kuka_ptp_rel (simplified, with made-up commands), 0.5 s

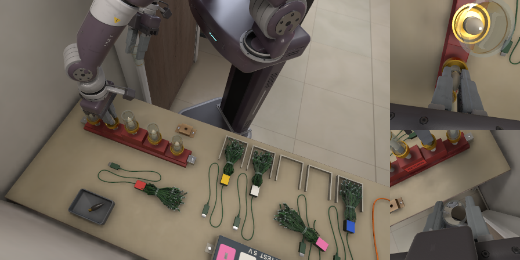R joints -30 4 40 120 -1 -16 1, 385 0 199, 46 27 -85, 50 -87 -1, 33. L joints -6 38 39 62 0 41 -35, 526 143 113, 0 0 -100, 66 75 0, 14. Torso joints 746. Base. Camera 469 562 707, -25 -41 -88, -91 41 6

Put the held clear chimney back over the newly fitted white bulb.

R: GRIP(29.2)
L: PTP_REL {A1 0.00, A2 0.17, A3 -0.50, A4 0.60, A5 0.00, A6 -0.26, A7 -59.81}
L: GRIP(10.1)
